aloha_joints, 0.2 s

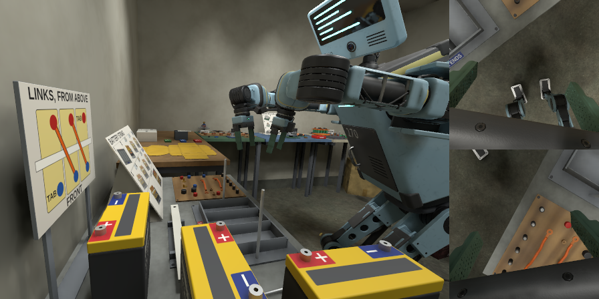R joints 120 7 -90 67 104 -93 -97, 542 -1 210, -20 8 -98, 40 92 -1, 110. L joints 123 26 -92 119 84 -84 70, 429 46 213, 18 -8 -98, -41 -91 0, 110. Torso joints 392. Base. Camera 519 880 352, 13 -97 -19, -99 -14 5
[2.151, 0.454, -1.600, 2.082, 1.458, -1.470, 1.220, 1.00, 2.095, 0.130, -1.576, 1.164, 1.814, -1.617, -1.686, 1.00, 0.392, 0.000, 0.000, 0.000]

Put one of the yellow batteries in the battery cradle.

[2.151, 0.458, -1.599, 2.083, 1.458, -1.469, 1.215, 1.00, 2.095, 0.126, -1.576, 1.158, 1.813, -1.617, -1.686, 1.00, 0.392, 0.001, 0.002, 0.005]
